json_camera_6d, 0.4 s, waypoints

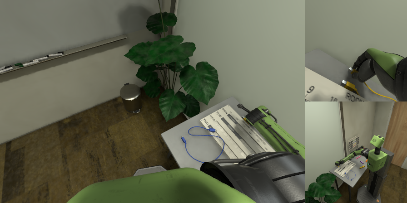R 583 83 750, 20 39 90, 86 -51 3, 7, tips 15 36 124, 23 58 125, 6 57 125, -10 42 58. Base. Head -9 57. Camera 702, 0 -54 -84
{"arm": {"position": [0.583, 0.083, 0.750], "rotation": [-0.471, -0.764, 0.441, 0.859, -0.511, 0.034], "gripper": 0.007, "thumb": [0.015, 0.036, 0.124], "index": [0.023, 0.058, 0.125], "middle": [0.006, 0.057, 0.125], "ring": [-0.010, 0.042, 0.058]}, "base": [0.000, 0.000, 0.000], "head": [-0.150, 1.000]}

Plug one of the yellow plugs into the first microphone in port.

{"arm": {"position": [0.544, 0.053, 0.695], "rotation": [-0.495, -0.687, 0.533, 0.813, -0.582, 0.005], "gripper": 0.000, "thumb": [0.017, 0.055, 0.117], "index": [0.022, 0.048, 0.121], "middle": [0.005, 0.047, 0.120], "ring": [-0.010, 0.042, 0.056]}, "base": [0.000, 0.000, 0.000], "head": [-0.148, 1.000]}
